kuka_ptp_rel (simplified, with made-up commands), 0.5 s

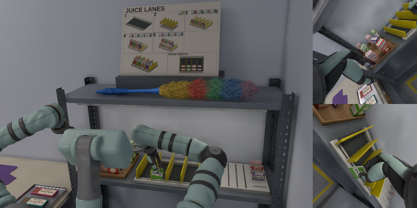R joints 113 51 -67 100 131 -141 124, 546 -118 63, -24 -28 -93, 97 -13 -21, 0, tips 13 32 104, 18 44 105, 3 45 105. L joints 122 85 -60 116 130 -109 90, 492 209 187, 0 0 -100, -99 13 0, 48, tips 12 -9 104, 17 -70 105, 4 -70 105. Torso joints 124. Base. Camera -410 -249 648, 95 12 -29, 12 -99 -4

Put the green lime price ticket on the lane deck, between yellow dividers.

R: PTP_REL {A1 -1.97, A2 -1.34, A3 0.86, A4 -2.18, A5 -3.07, A6 0.61, A7 -2.15}
L: PTP_REL {A1 -0.02, A2 0.09, A3 0.03, A4 0.05, A5 0.02, A6 0.03, A7 -0.03}
L: GRIP(47.8)
